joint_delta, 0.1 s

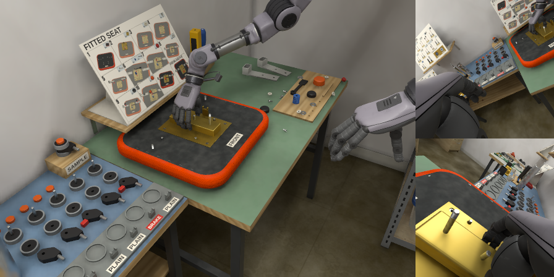R joints 26 15 45 47 -51 -60, 545 -351 73, -4 1 -100, 84 55 -2, 51, tips 14 11 125, 23 77 126, 5 77 125, -13 77 122, -34 75 109. L joints 10 36 124 52 -89 -18, 475 324 399, 6 6 -100, -74 67 0, 96, tips 15 12 123, 26 -105 124, 5 -106 125, -16 -106 122, -40 -102 103. Torso joints 653. Base. Camera 998 699 893, -34 -71 -62, -89 46 -3

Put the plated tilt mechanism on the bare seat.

R498499502497497503501t501501500i500502500m500502500r500502500l500502500 L500501500501500500500t500500500i500500500m500500500l500500500 B500500500
